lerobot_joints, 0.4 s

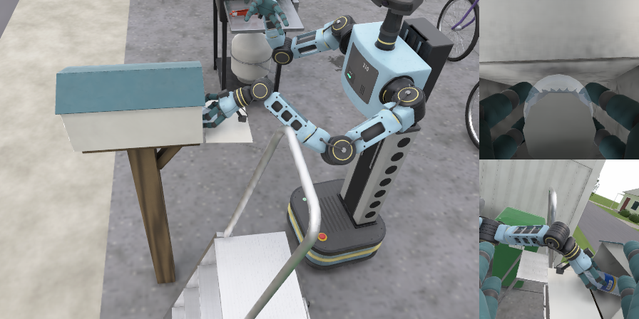R joints 47 27 9 115 102 -86 54, 442 -149 1291, 27 96 -7, 91 -23 35, 112, tips 19 -66 131, 19 66 131, -19 66 131, -19 -66 131. L joints 66 17 -46 82 -154 67 121, 716 65 1099, 84 -21 -50, 24 97 0, 44, tips 19 30 130, 19 -31 131, -19 -32 131, -19 30 131. Torso joints 679. Camera 887 1066 1965, -20 -66 -73, -97 26 4
{"right_j1.pos": 47.3, "right_j2.pos": 26.9, "right_j3.pos": 9.5, "right_j4.pos": 114.8, "right_j5.pos": 102.2, "right_j6.pos": -86.4, "right_j7.pos": 54.0, "right_grip.pos": 100, "right_thumb_x.pos": 18.6, "right_thumb_y.pos": -65.8, "right_thumb_z.pos": 131.2, "right_index_x.pos": 18.6, "right_index_y.pos": 65.7, "right_index_z.pos": 131.2, "right_middle_x.pos": -18.6, "right_middle_y.pos": 65.7, "right_middle_z.pos": 131.2, "right_ring_x.pos": -18.6, "right_ring_y.pos": -65.7, "right_ring_z.pos": 131.2, "left_j1.pos": 66.0, "left_j2.pos": 16.8, "left_j3.pos": -46.1, "left_j4.pos": 81.8, "left_j5.pos": -153.5, "left_j6.pos": 66.9, "left_j7.pos": 121.3, "left_grip.pos": 40, "left_thumb_x.pos": 18.7, "left_thumb_y.pos": 29.7, "left_thumb_z.pos": 129.9, "left_index_x.pos": 18.6, "left_index_y.pos": -30.8, "left_index_z.pos": 130.5, "left_middle_x.pos": -18.6, "left_middle_y.pos": -31.8, "left_middle_z.pos": 130.9, "left_ring_x.pos": -18.6, "left_ring_y.pos": 30.1, "left_ring_z.pos": 131.0, "t1.pos": 679.5}

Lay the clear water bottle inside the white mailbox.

{"right_j1.pos": 47.1, "right_j2.pos": 26.9, "right_j3.pos": 9.6, "right_j4.pos": 115.0, "right_j5.pos": 102.3, "right_j6.pos": -86.4, "right_j7.pos": 54.1, "right_grip.pos": 100, "right_thumb_x.pos": 18.6, "right_thumb_y.pos": -65.8, "right_thumb_z.pos": 131.2, "right_index_x.pos": 18.6, "right_index_y.pos": 65.7, "right_index_z.pos": 131.2, "right_middle_x.pos": -18.6, "right_middle_y.pos": 65.7, "right_middle_z.pos": 131.2, "right_ring_x.pos": -18.6, "right_ring_y.pos": -65.7, "right_ring_z.pos": 131.2, "left_j1.pos": 75.5, "left_j2.pos": 7.4, "left_j3.pos": -51.0, "left_j4.pos": 54.6, "left_j5.pos": -149.7, "left_j6.pos": 52.5, "left_j7.pos": 116.4, "left_grip.pos": 27, "left_thumb_x.pos": 18.3, "left_thumb_y.pos": 5.5, "left_thumb_z.pos": 122.8, "left_index_x.pos": 19.6, "left_index_y.pos": 10.2, "left_index_z.pos": 112.6, "left_middle_x.pos": -17.6, "left_middle_y.pos": 9.2, "left_middle_z.pos": 111.9, "left_ring_x.pos": -17.6, "left_ring_y.pos": -10.9, "left_ring_z.pos": 111.0, "t1.pos": 680.0}
